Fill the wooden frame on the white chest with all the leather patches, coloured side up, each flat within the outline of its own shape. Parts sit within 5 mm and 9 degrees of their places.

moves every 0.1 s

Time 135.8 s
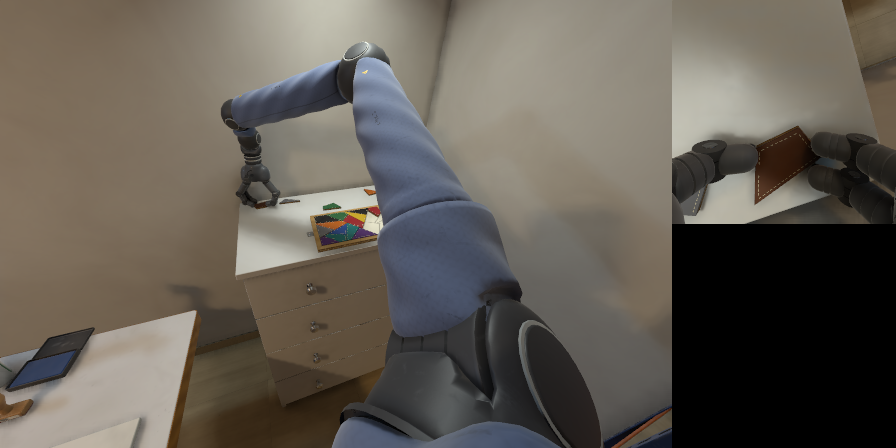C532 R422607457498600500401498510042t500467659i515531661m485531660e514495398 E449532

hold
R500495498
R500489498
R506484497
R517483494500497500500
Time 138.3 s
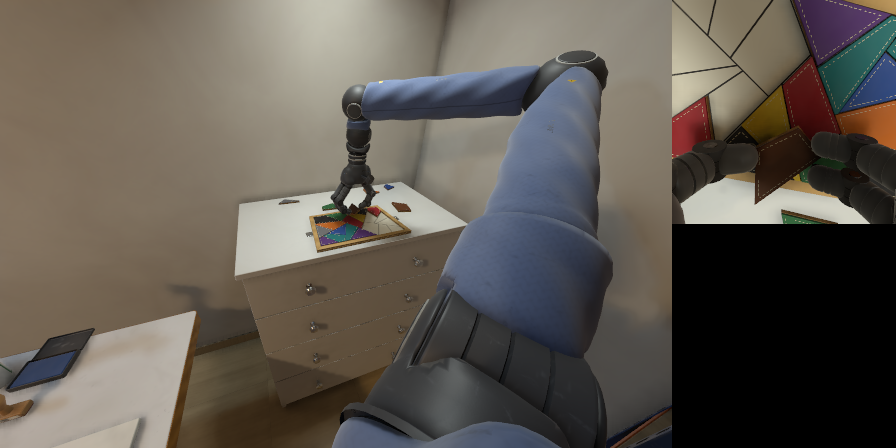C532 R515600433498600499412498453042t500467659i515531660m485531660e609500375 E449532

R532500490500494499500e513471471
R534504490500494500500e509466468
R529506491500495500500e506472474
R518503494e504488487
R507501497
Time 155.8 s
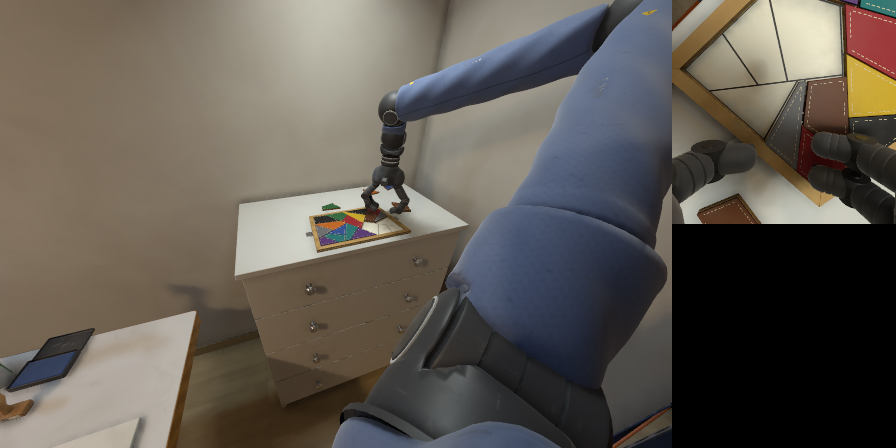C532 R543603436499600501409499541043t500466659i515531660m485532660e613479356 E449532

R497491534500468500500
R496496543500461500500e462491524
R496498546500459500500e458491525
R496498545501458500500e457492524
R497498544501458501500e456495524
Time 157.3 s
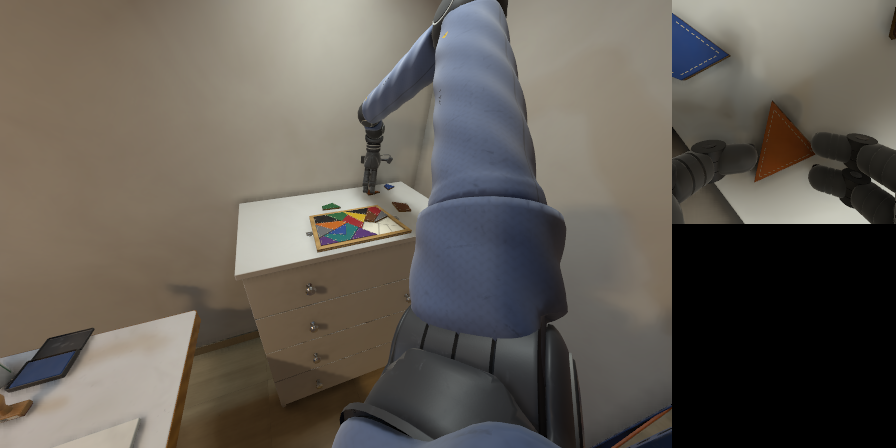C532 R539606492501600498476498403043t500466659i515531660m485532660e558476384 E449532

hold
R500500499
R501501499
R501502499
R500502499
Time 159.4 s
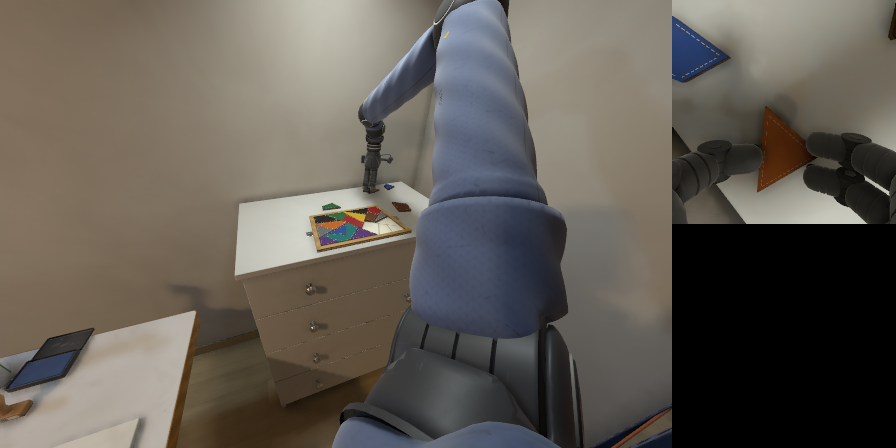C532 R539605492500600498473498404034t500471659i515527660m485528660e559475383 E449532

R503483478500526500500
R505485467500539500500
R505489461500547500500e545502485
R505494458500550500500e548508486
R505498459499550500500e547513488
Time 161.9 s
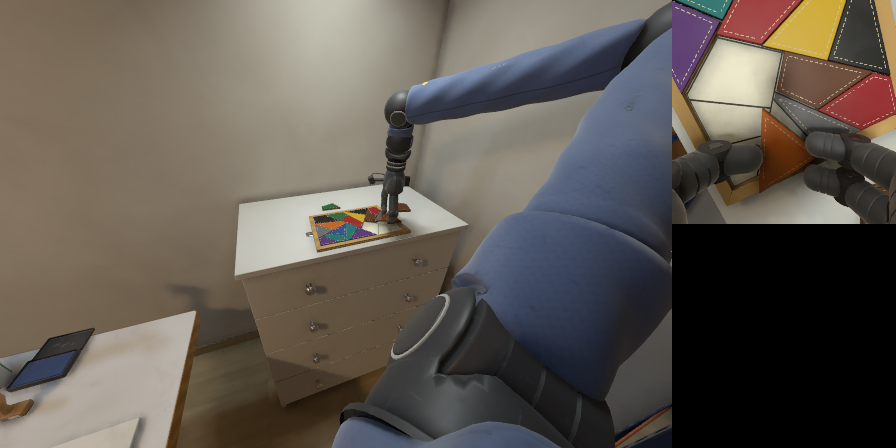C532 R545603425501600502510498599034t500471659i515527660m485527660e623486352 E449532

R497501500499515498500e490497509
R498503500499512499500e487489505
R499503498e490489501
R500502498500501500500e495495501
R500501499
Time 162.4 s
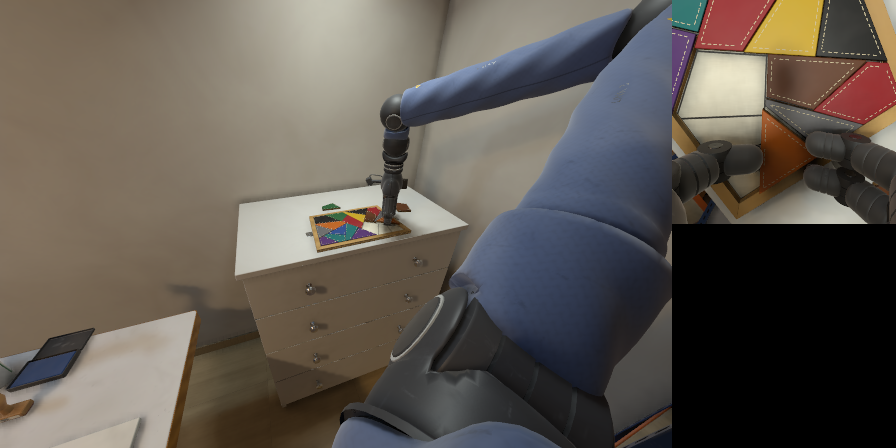C532 R545605425503600500524499597034t500471658i515527660m485528660e619482353 E449532

R500500501
R500499501
R500498500
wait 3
Rt500502499i500498499m500498499
Rt500501500i500499500m500499500
Rt500499500i500501500m500501500
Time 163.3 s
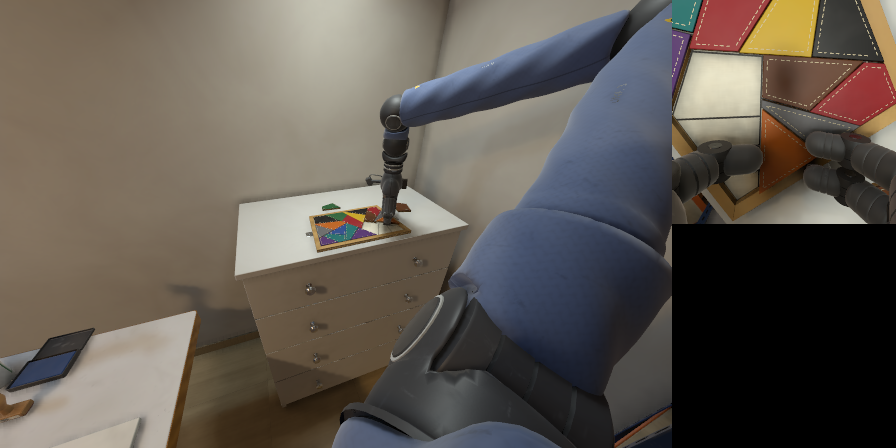C532 R545605426503600500524499597034t500471658i515527660m485528660e618482353 E449532

Rt500497500i500503500m500503500
Rt500496500i500504500m500504500
Ri500504500
hold
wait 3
R500497499
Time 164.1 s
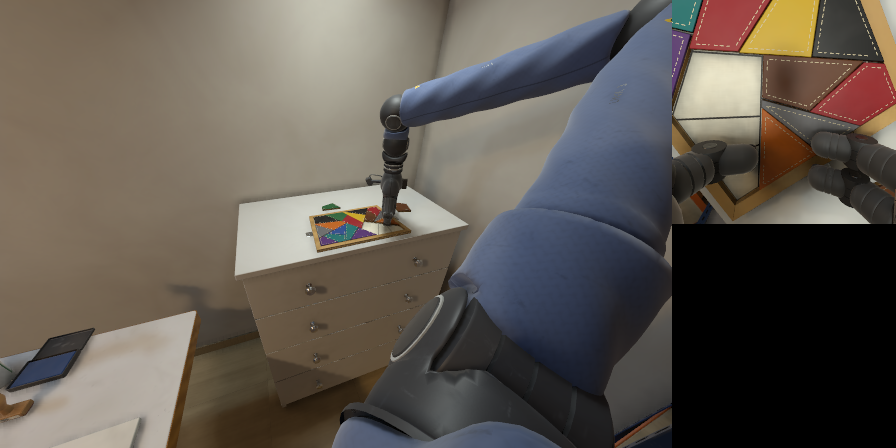C532 R545605426503600500524499597042t500467658i515532660m485532660e618482353 E449532

R500493499
R500492498
R500494498
hold
hold
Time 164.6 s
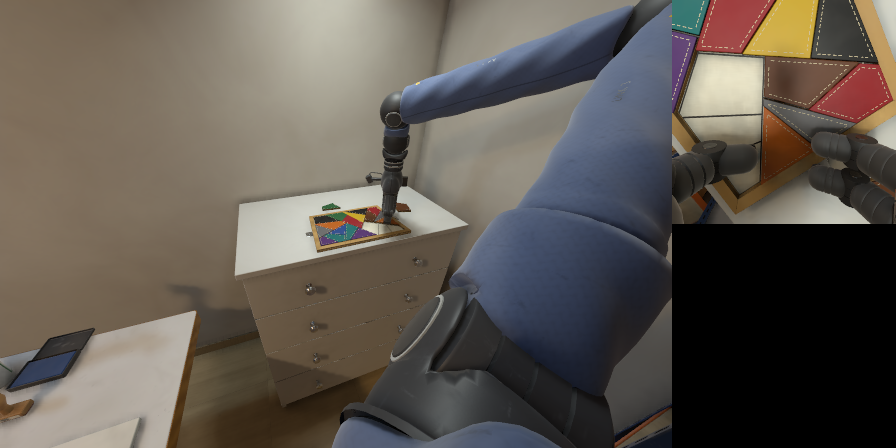C532 R545603426503600500524499597042t500467658i515532660m485532660e618482353 E449532

hold
R504493511500491500500t500507501i500495500m500495500
R507488524499481500500
R511489537498472501500t500506500i500495500m500495500
R513495545498466501500t500499500i500499500m500499500e474493519
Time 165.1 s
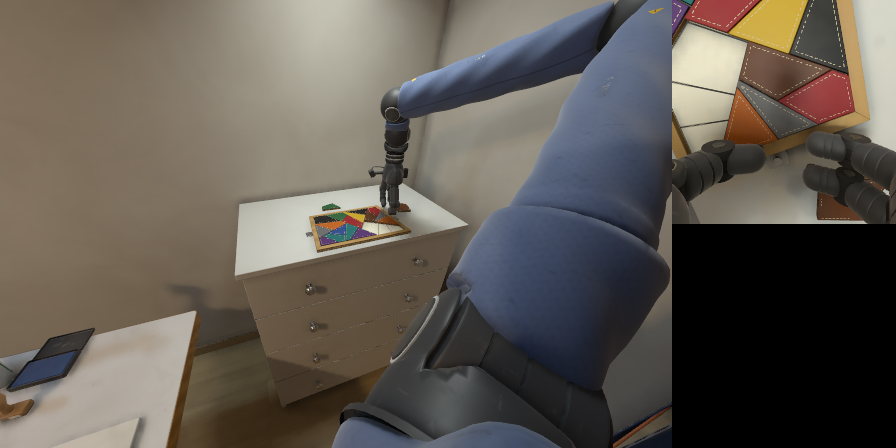C532 R548600438502600498493502600031t500474659i515527660m485527660e614479356 E449532

R514498548498464500500t500500499i500499499m500498499
R513497548499463499500t500498500i500499500m500499500
R513497547499463500500t500500499i500498499m500498499
R513497546499464499500t500499500i500500501m500500501e458494526
R513498545499465499500t500502500i500499500m500499500e454495526
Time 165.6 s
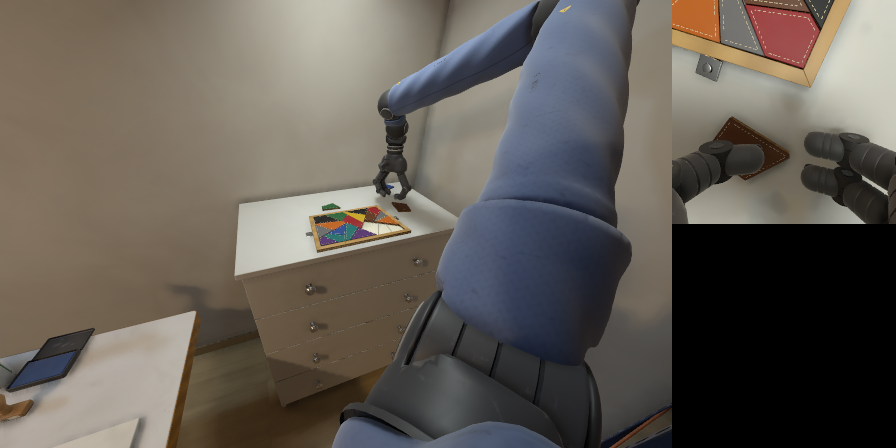C532 R555601461504600496438506578031t500472658i515526660m485525660e594474367 E449532

R512498545500465498500t500500501i500500501m500500501
R512498545500465498500t500502499i500498499m500498499
R512497544500465498500t500502500i500498500m500499500
R513498546500464498500t500502499m500498499
R513502548501463498500t500503499i500498499m500497499
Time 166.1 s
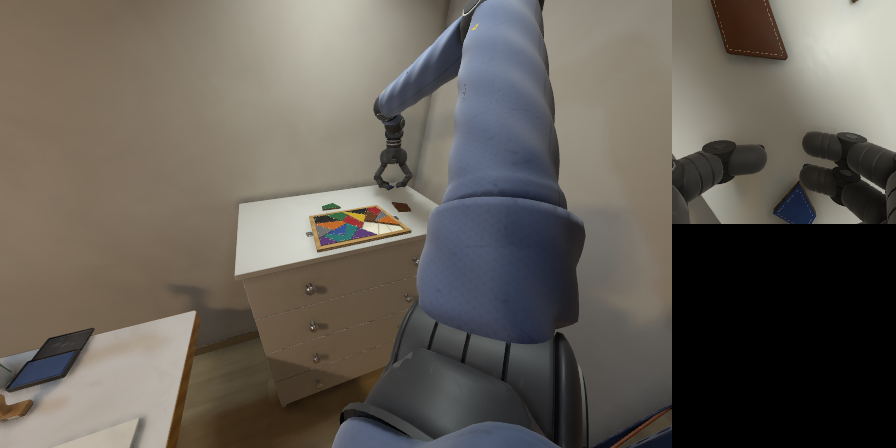C532 R563600489510599497402510518027t500475658i515524660m485524660e570474379 E449532

R514504549501462497500t500499500i500499500m500499500
R514506545501463497500t500500501i500500501
R511507538502469498500t500499501i500501501m500501501
R509506526502478499500
R506503514502488499500
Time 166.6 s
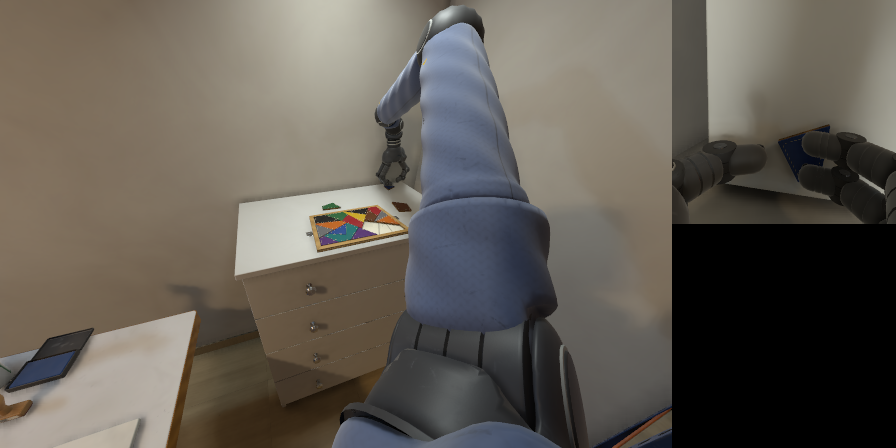C532 R569604508513599503407513467027t500475659i515524660m485523660e554483390 E449532

R502500504502495499500
R500499500
hold
hold
R500499498
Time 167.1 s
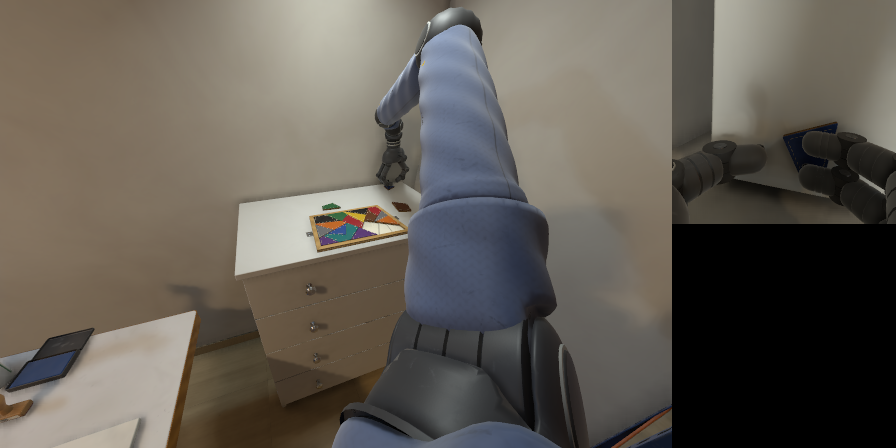C532 R569605510514599505408515463027t500475659i515524660m485524660e554484390 E449532

R500501498
R501504498
R501504498
R501502498
R501500495
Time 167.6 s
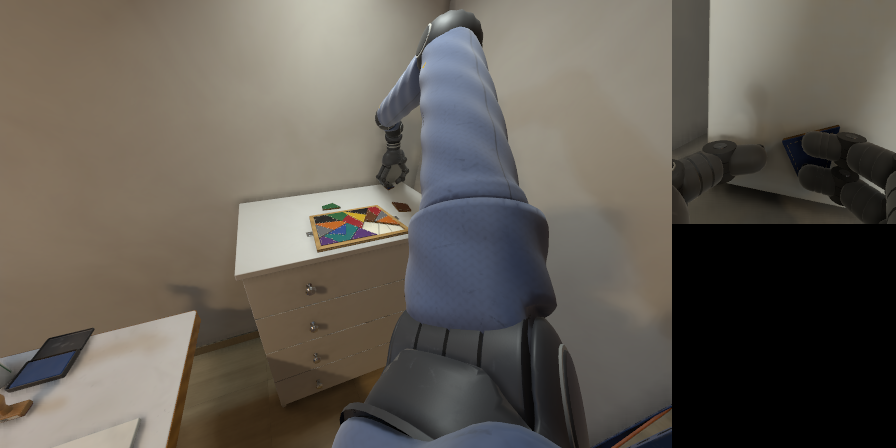C532 R569607510514599505408515463027t500475659i515524660m485523660e555484391 E449532

R503500492
R503499493
Rm500501500
R500500497
R500499498
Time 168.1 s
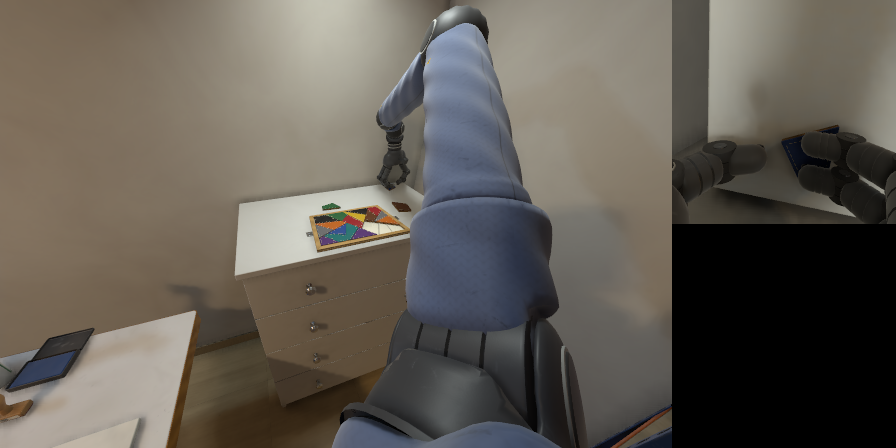C532 R570607508514599505408515463026t500475659i515523660m485523659e556483390 E449532

R500494498m500502501e494504504
R501490498
R500490498m500500501
hold
Rm500499500
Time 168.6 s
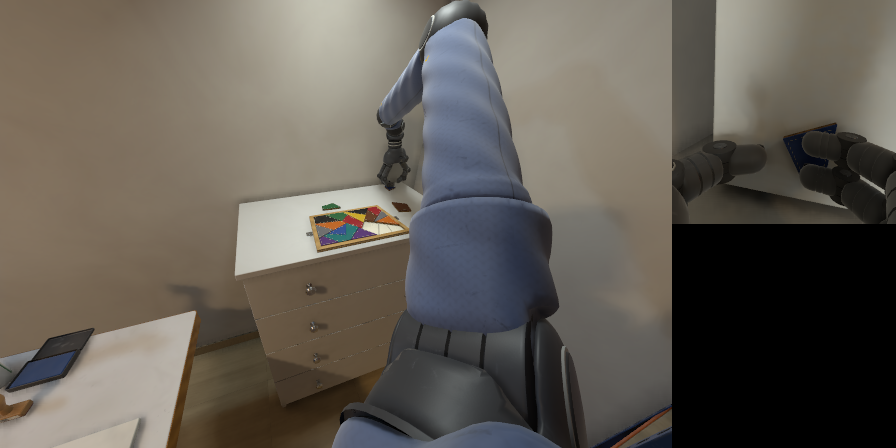C532 R570605508514599505408515463027t500475659i515524660m485524661e555482389 E449532

hold
R500498498500501501500t500496500i500504500m500504500
R499495498500509502500t500490501i500510500m500510500
R497493497499519504500
R494495497499532507500t500494500
R493499497500541509500
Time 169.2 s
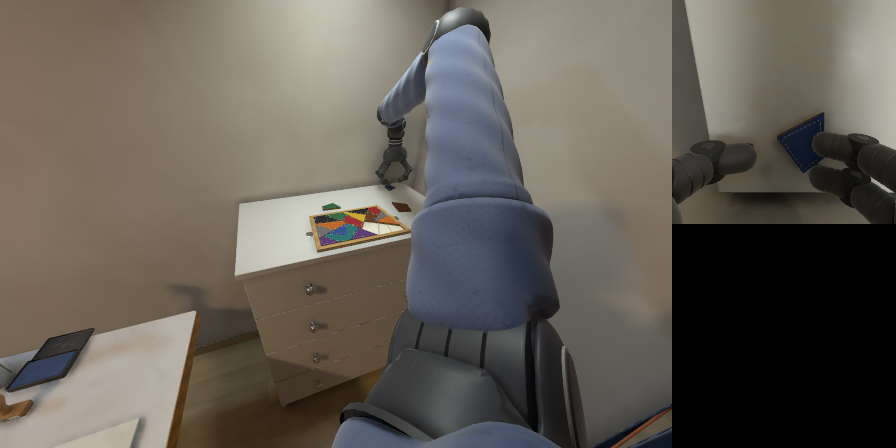C532 R569603508509600501401509489045t500465659i515533660m485533661e559485390 E449532

R494503496500538508500
R495505496500530506500
R496504497501518504500
R497502497501509502500
hold
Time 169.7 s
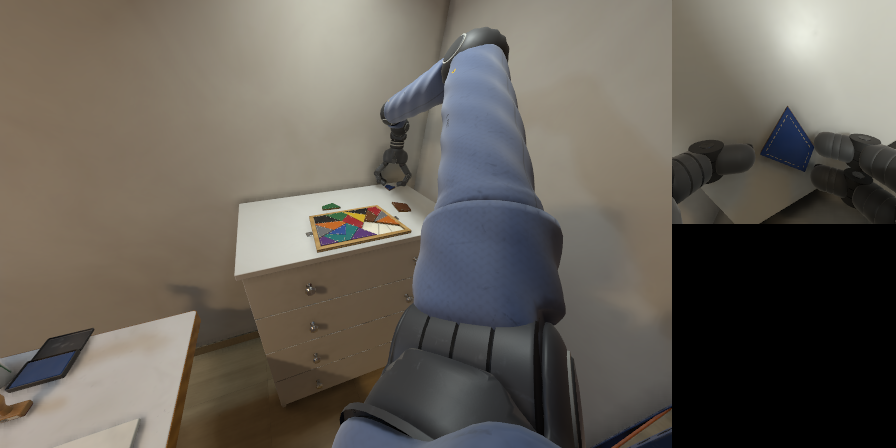C532 R566606507500600501406499534047t500465659i515534660m485534661e569491390 E449532

hold
hold
R500502499
R501505499
R501504498
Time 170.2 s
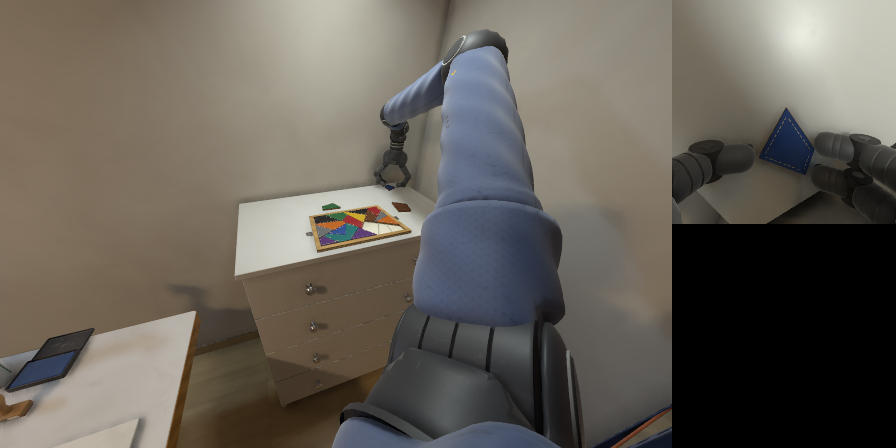C532 R566608507500600501407499535047t500465659i515534660m485534661e570492391 E449532

R500500498
hold
hold
Rt500503500i500495500m500497500
Rt500504500m500496500
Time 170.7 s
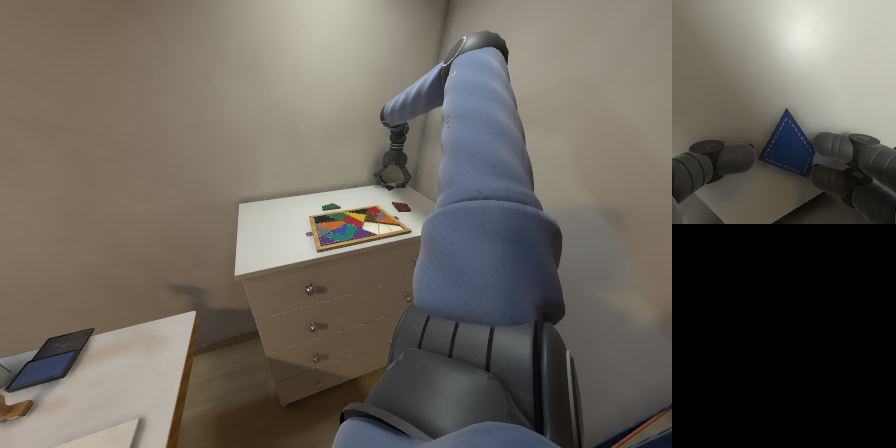C532 R566608507500600501406499535044t500466659i515532660m485533661e570492391 E449532

Ri500495500m500496500
Rt500506500i500495500m500494500
Rt500502499i500499499m500499499
Rt500503499i500498499m500498499
Rt500504498i500498499m500496498
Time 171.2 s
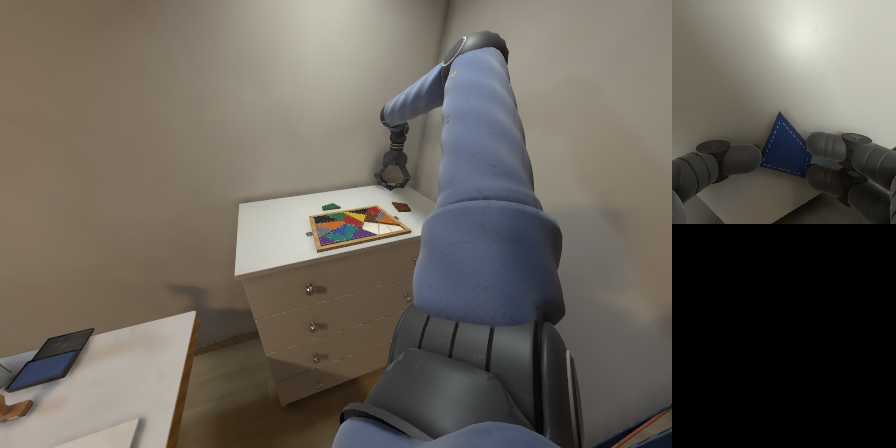C532 R566608507500600501406499535036t500470658i515527660m485530660e570492391 E449532

Ri500497499
R500497498t500504499i500497499m500494498
R500492498
R500487497500499500500t500504499i500498500
R499483491500491500500
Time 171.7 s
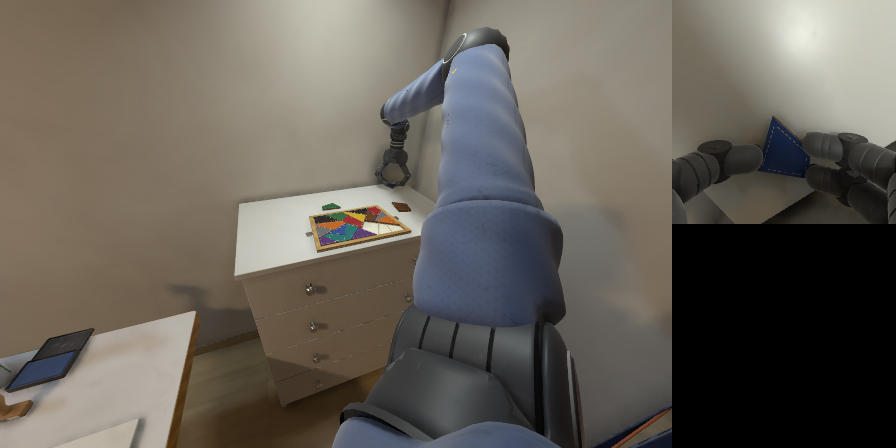C532 R566605506500600500406499534033t500471659i515524659m485530660e569491390 E449532

R497482483500480500500t500505498m500493498
R496483471500467500500
R494486462500455500500i500498499e501467477
R494491458500450500500e498466475
R494495458500449500500
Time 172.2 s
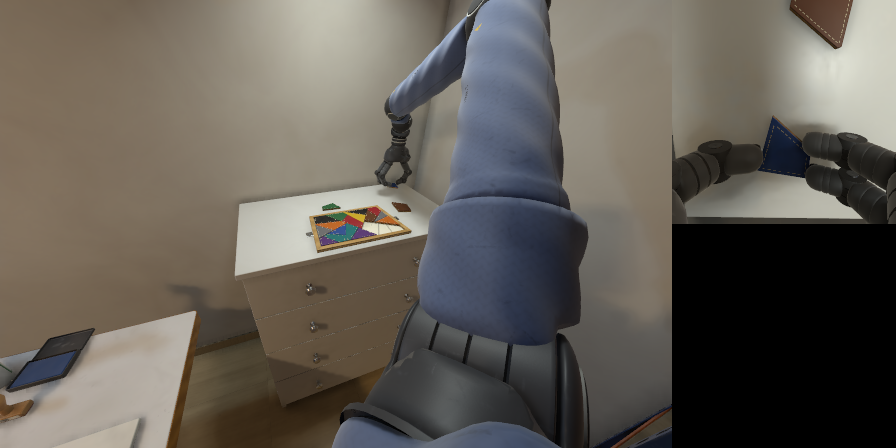C532 R563600490499600500407500463033t500471659i515524659m485530661e571473378 E449532

R494499459500449500500
R493499459499449500500
R493498458499449500500
R493498458500450500500
R494498458500449500500e477476482
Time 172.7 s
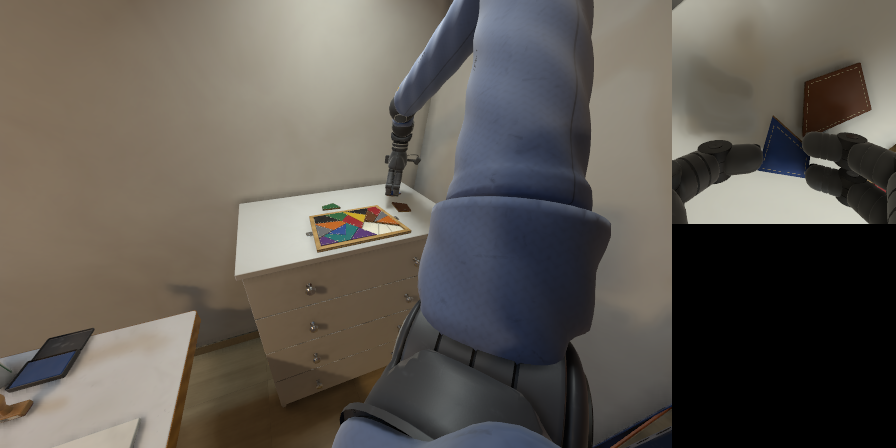C532 R559600468500600500476500403033t500471659i515524659m485530661e566457364 E449532

R494498459499450500500e473478484
R494498461499452500500e483483485
R494498462499454500500e505490484
R495498464499455501500e522495484
R495499463499454501500e529497484
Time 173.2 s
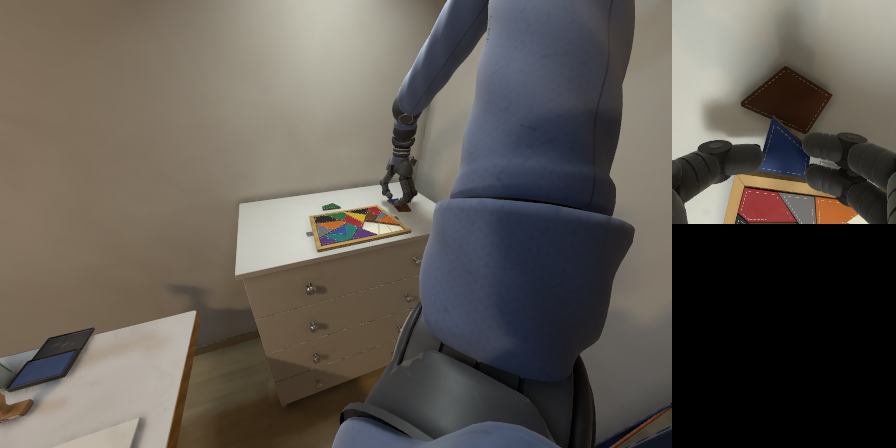C532 R557599451501600499551499414033t500471659i515524659m485530661e563446352 E449532

R494499462500454500500e529497484
R493498462500454499500e527499484
R493498461499453499500e527500484
R493499461499452500500e527501484
R494499460499451500500e528502484
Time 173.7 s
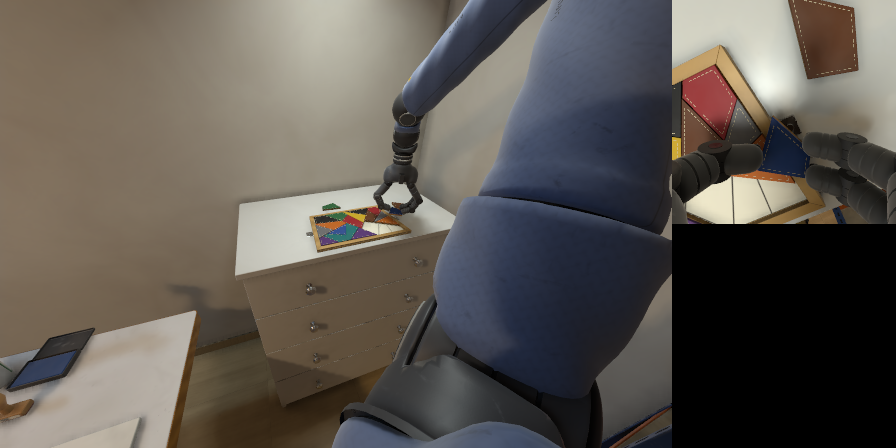C532 R553600429501600501600499492033t500471659i515524659m485530661e577444340 E449532

R494500460500450500500e528503484
R494502461500452500500e529506486
R494505467499460499500e532513493
R496506476499471499500e533518500
R498505487499484500500e526516504
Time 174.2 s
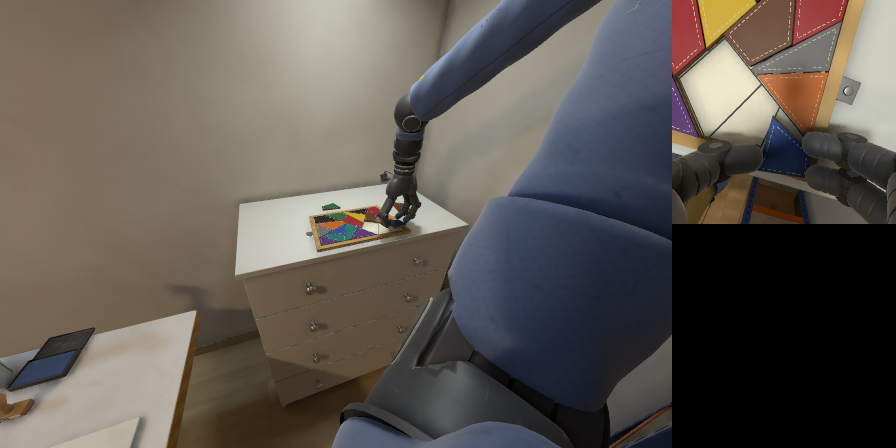C532 R550602413502600502581498559033t500471659i515524659m485530661e594447333 E449532

R499503493499493500500e516512506
Rt500504498i500499499m500494498
Rt500503499i500499500m500495498
R500498499500500500500
hold
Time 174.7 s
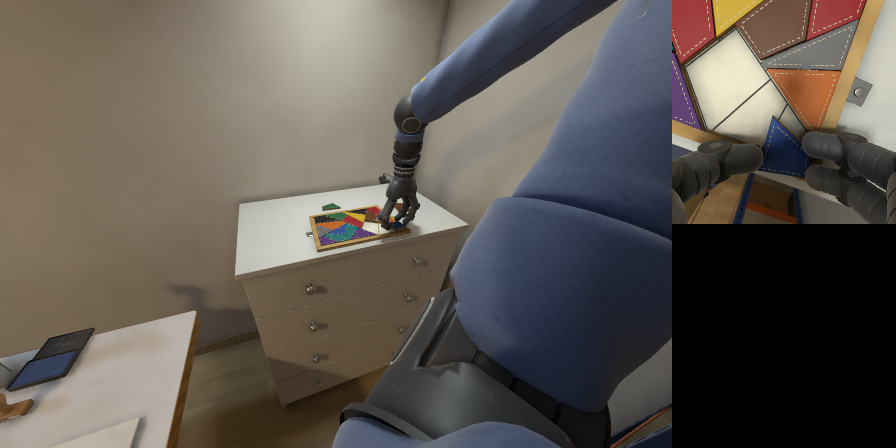C532 R550603412502600501578498562033t500471659i515524659m485529661e598450333 E449532

hold
R500498502499510500500e518517510
R499497505499519500500e533531516
R500498505499517500500e530529515
R500500502499509500500t500504498e517519511
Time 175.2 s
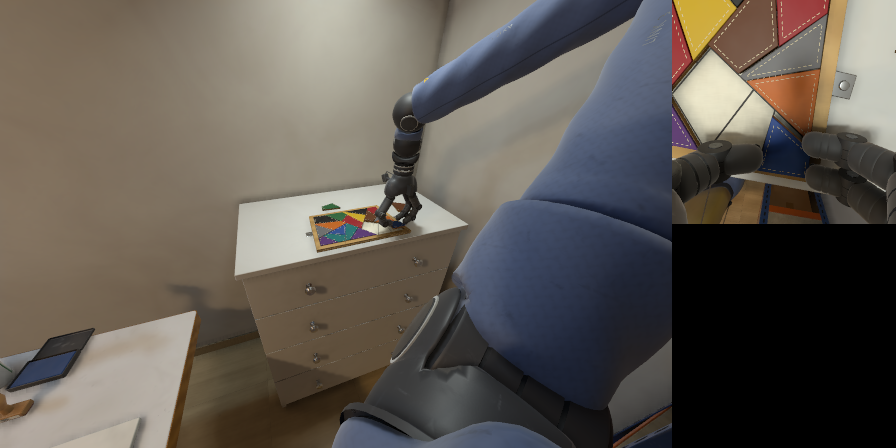C532 R549603414501600499589499545033t500471659i515524659m485529661e607458337 E449532

R499499499i500499499m500494498
R498498498500501500500t500503499m500495499
hold
hold
R501499499i500501501
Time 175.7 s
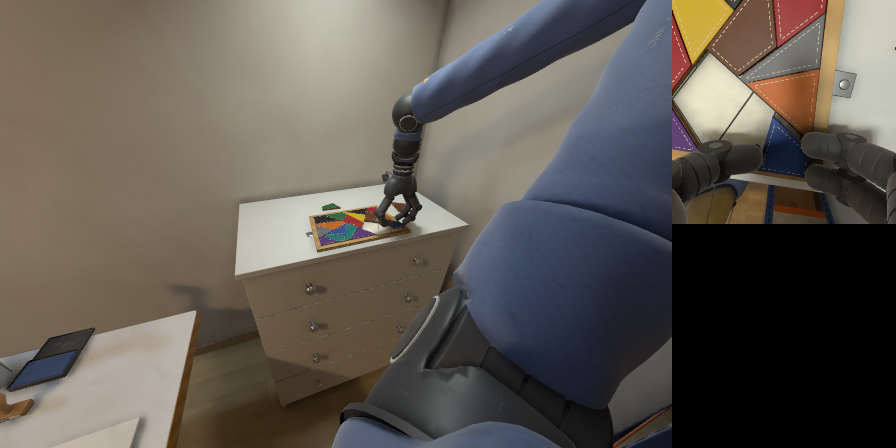C532 R549603414501600499590500543033t500471659i515523658m485529661e609460338 E449532

hold
R500499499e504505505
R500501499501499499500e508510507
R501502499e510514508
R501504499e511516508
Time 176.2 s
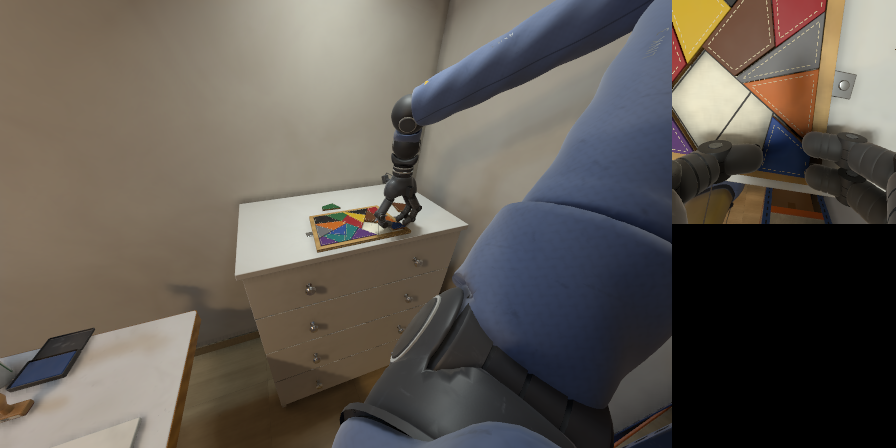C532 R549604415502600500590498544033t500471659i515524659m485529661e611463339 E449532

R500503499e510514508
R500502498
R500500498
R501499498
hold
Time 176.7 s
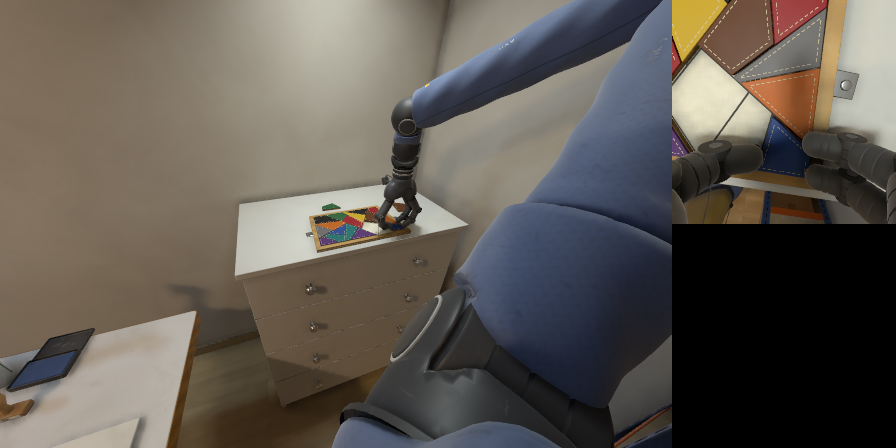C532 R549606414502600500590498544033t500471659i515524659m485529661e614466340 E449532

hold
hold
Rt500501499m500498499
Rt500501500m500500501
Rt500498500i500502500m500502500
Rt500497500i500503500m500503500
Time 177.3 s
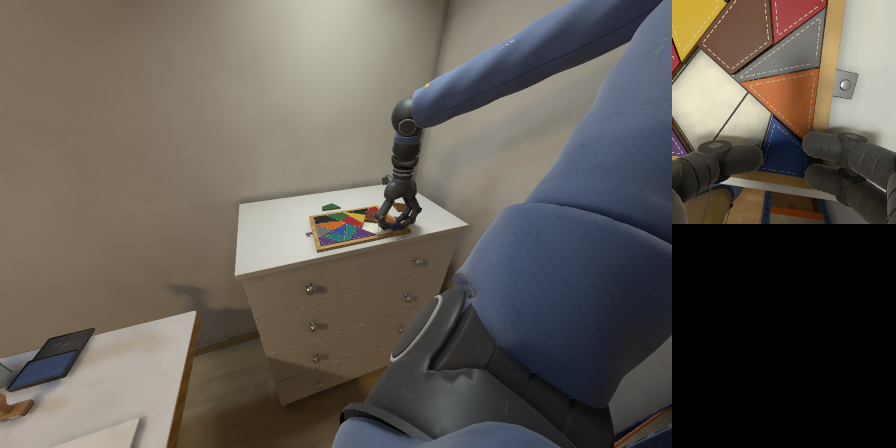C532 R550606414502600500590498544035t500470659i515525659m485530661e614466340 E449532

Rt500495500i500506500m500505499
Rt500495500i500508500
Rm500502499
hold
R500497498
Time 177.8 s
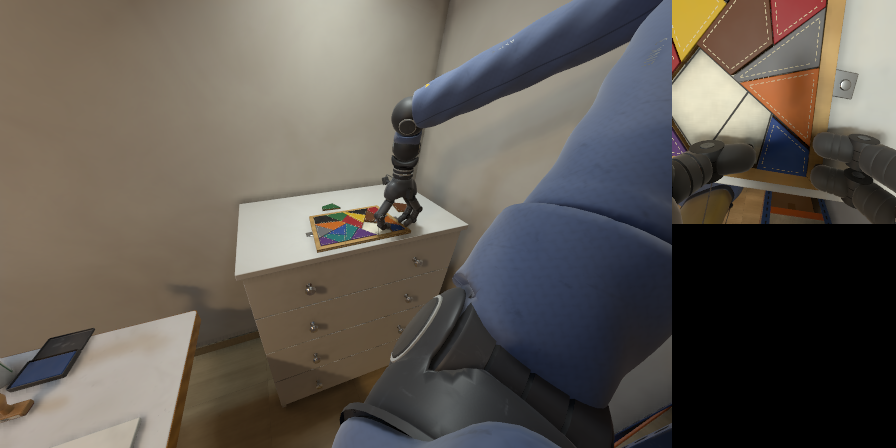C532 R550606414502600500590498544046t500465659i515533660m485534660e614466340 E449532

R500493498
R500492498i500500501
R500494499
hold
hold
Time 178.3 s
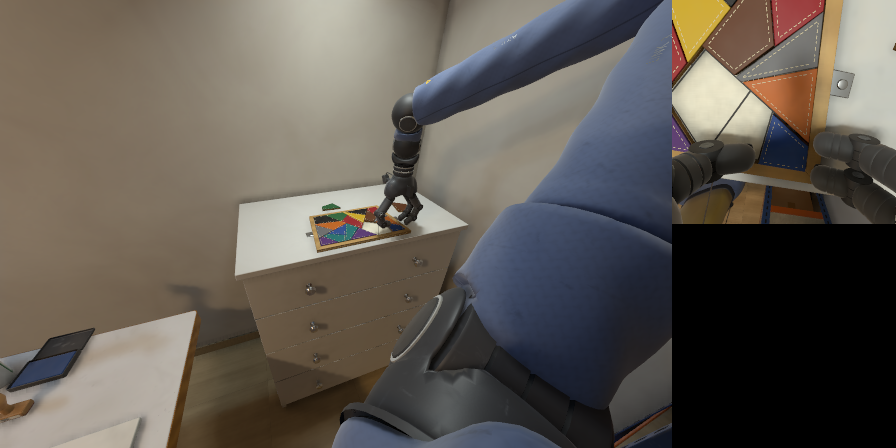C532 R550604414502600500590498544047t500465659i515533660m485534660e613465339 E449532

hold
R491492505500509500500i500499499m500499499
R481487514500519500500t500502499i500497499m500497499
R467489526500530500500t500500501i500499500m500499500
R457495534501539500500t500502500i500498500m500498500
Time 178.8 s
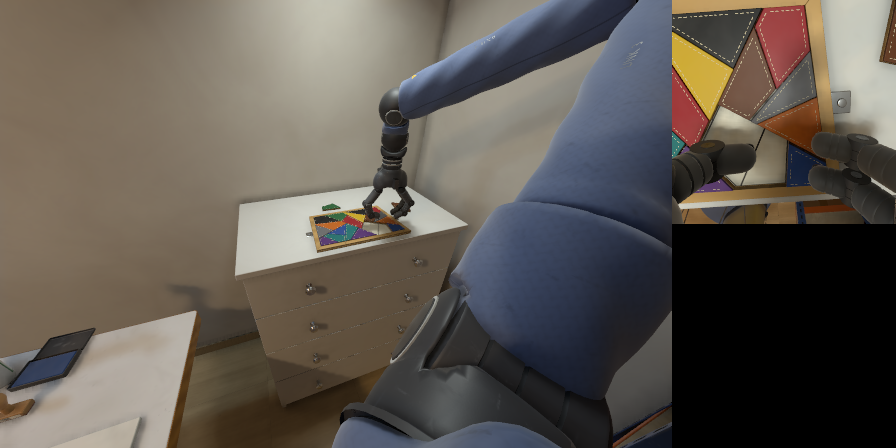C532 R540600423502600499599498513044t500465659i515532660m485532660e610467346 E449532

R453498538501544500500t500503498i500497499m500497499
R453499538501545500500t500504498
R456499534501542500500t500499500i500502500m500501500
R459499531501539501500t500498501i500503501e474523540
R462500529501537501500m500503501e476525537
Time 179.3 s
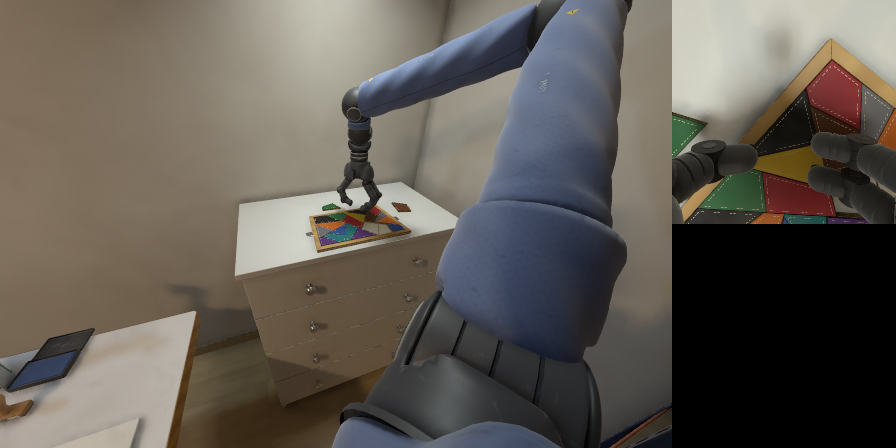C532 R517601441501600498580498440043t500466658i515532660m485531659e595477369 E449532

R464504529501535500500e472523535
R464507528501534500500e468519532
R466508526501532500500e467515527
R469507523501529500500
R476506518501523501500
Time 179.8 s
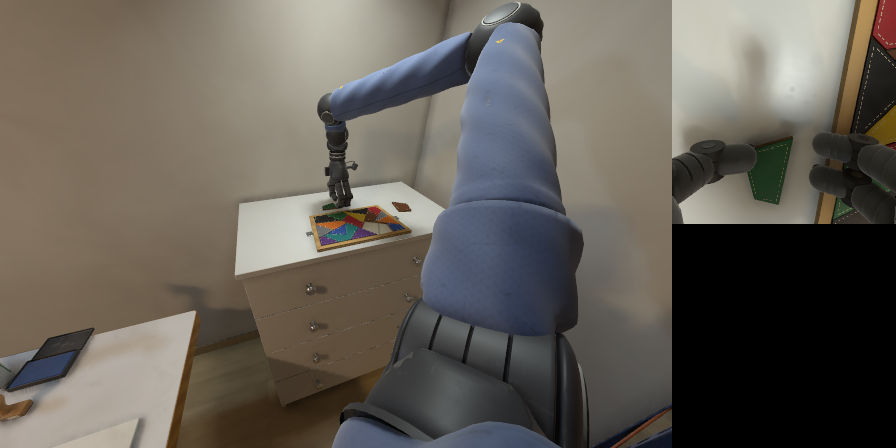C532 R499605456502600498533497406044t500466659i515532660m485533660e577484384 E449532

R486503510501513501500
R495501503501505501500
hold
R500498499501500500500
R500498499501500500500
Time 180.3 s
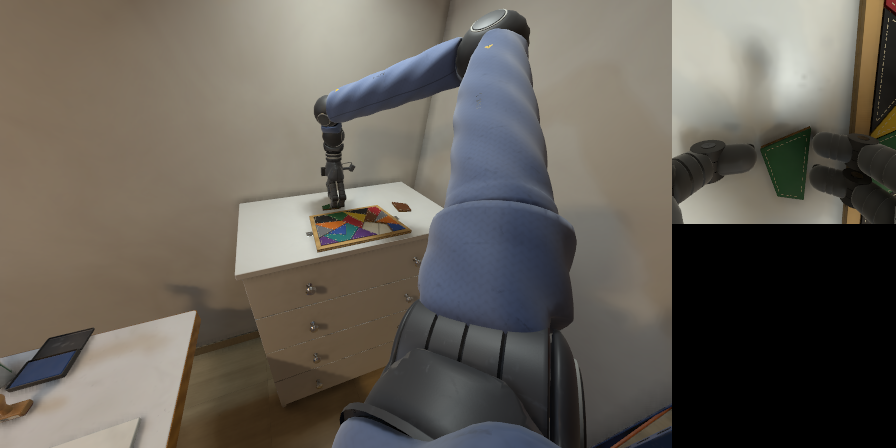C532 R497606458501600499525498403044t500466659i515532660m485533660e574486386 E449532

hold
hold
R501502498
R501505498
hold
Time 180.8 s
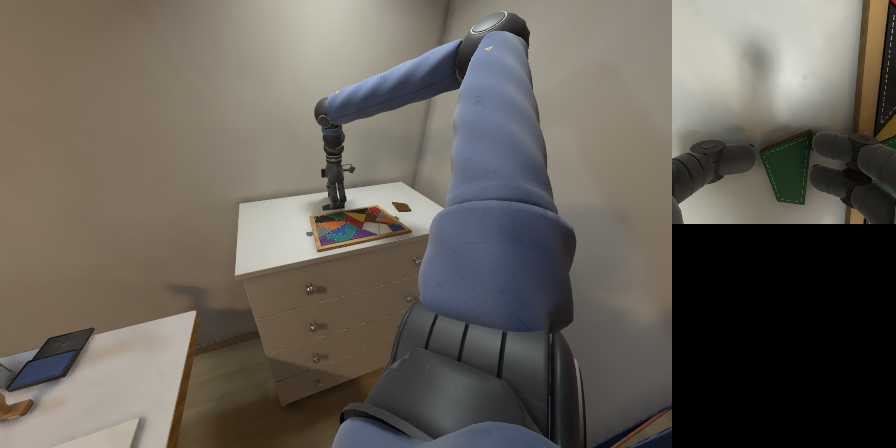C532 R497608458501600499525499403044t500466659i515532660m485533660e574486386 E449532

R500500499
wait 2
Rt500506500i500496500m500496500
Rt500507500i500495500m500495500
Ri500495500
Rt500499500i500499500m500500501
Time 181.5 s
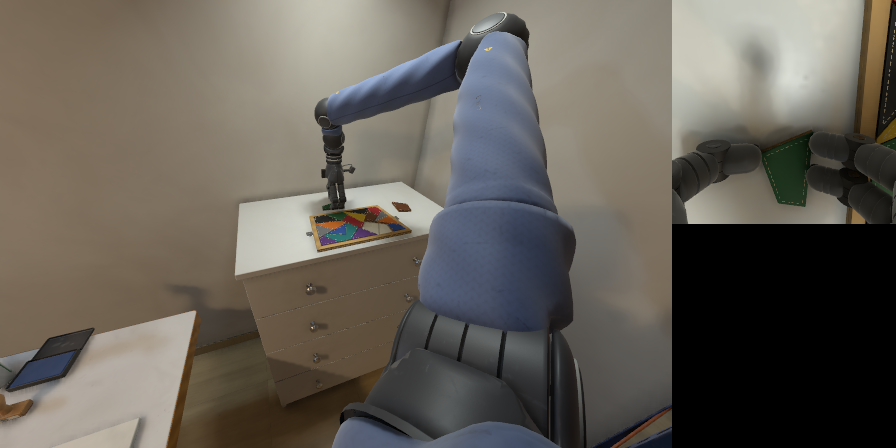C532 R497608458501600499525499403038t500470659i515530661m485530660e574487387 E449532

Rt500501499i500498499m500499499
Rt500503498i500497499m500497499
R500497499t500505498i500496498m500496498
R500492498
R501487497500502500500
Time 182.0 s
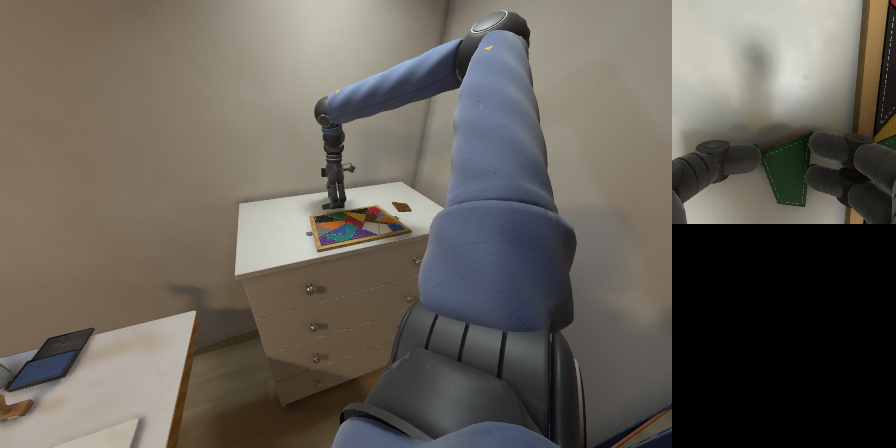C532 R497606458501600499525499403038t500470659i515530660m485530660e574486386 E449532

R506483491500508500500
R513483484500516500500m500496499
R521486476500526500500
R527489469500533500500
R529493467500536500500e539510486
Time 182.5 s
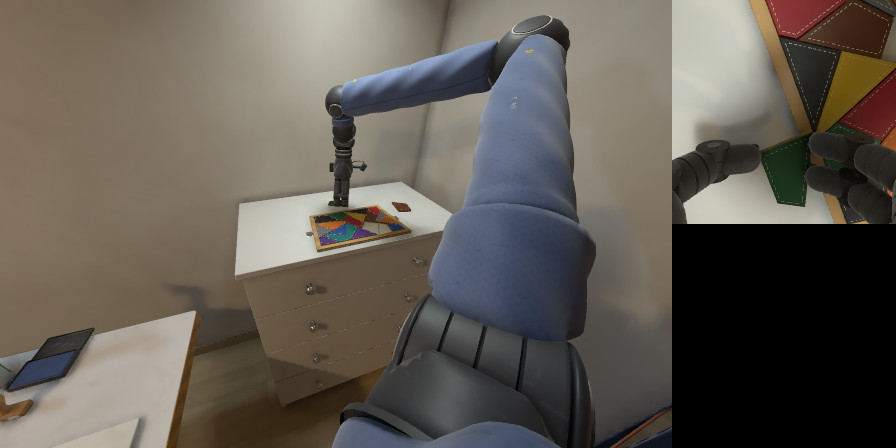C532 R506600447499600500483499401038t500470659i515529660m485530660e589489381 E449532

R528496467499535499500e527491478
R527498467499536499500e518475471
R529498464499539499500e515465463
R533498461499542500500e513460457
R535498460499543500500e515466456
